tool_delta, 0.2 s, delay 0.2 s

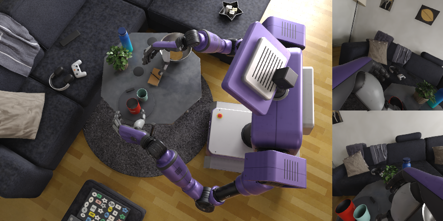R -172 1595 841, -44 72 -54, -78 0 63, 105, tips 26 16 218, 37 147 219, 7 147 219, -21 148 213, -48 152 191. L -305 1549 498, -11 51 85, 99 0 12, 120, tips 26 -8 218, 37 -154 220, 7 -155 220, -22 -156 213, -48 -159 190. Camera 2266, -5 95 31, 100 5 0

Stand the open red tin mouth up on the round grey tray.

R500500500500500500501t500500500i500500500m500500500r500500500l500500500 L504500496499500501500t500500500i500500500m500500500r500500500l501501500
